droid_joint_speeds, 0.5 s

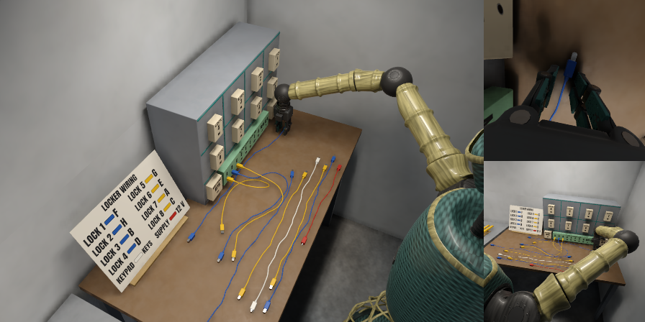R joints 116 46 38 72 -69 -68 107, 864 -557 25, 0 -13 -99, -100 4 0, 32. Torso joints 546. Base. Camera 295 818 1265, 36 -61 -71, -86 -51 0

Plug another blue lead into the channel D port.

[-0.01, 0.01, 0.01, 0.00, -0.01, 0.00, 0.00, 1.00, 0.004, 0.000, 0.000, 0.000]
